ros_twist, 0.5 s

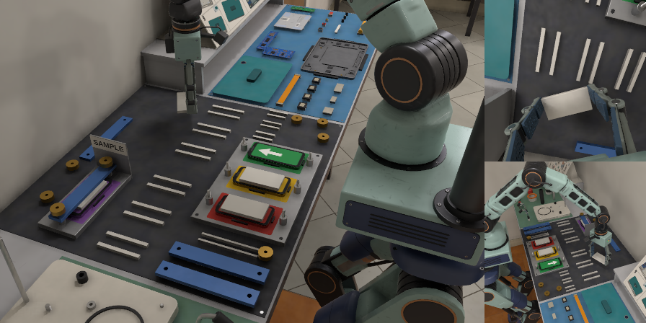R 551 -186 848, 1 -1 -100, -48 88 -1, 87. Base. Camera 22 748 1477, 30 -73 -62, -92 -38 0

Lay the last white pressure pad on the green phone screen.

twist: {linear: {x: -0.241, y: 0.066, z: 0.043}, angular: {x: -0.01, y: 0.00, z: 0.94}}
gripper: {position: 0.078}
cmd_vel: {linear: {x: 0.000, y: 0.000}, angular: {z: 0.000}}
